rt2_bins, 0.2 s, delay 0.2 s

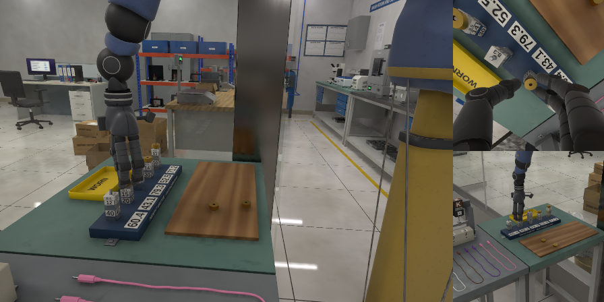R -36 -1002 95, 0 0 -100, 87 49 0, 27, tips 0 -26 176, 15 24 178, -15 24 178. Base. Camera 629 -837 373, -94 12 -31, 12 99 3

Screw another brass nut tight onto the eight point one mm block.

0 129 127 129 129 129 209 210 128 128 128 128 128 128 128 128 128 128 128 128
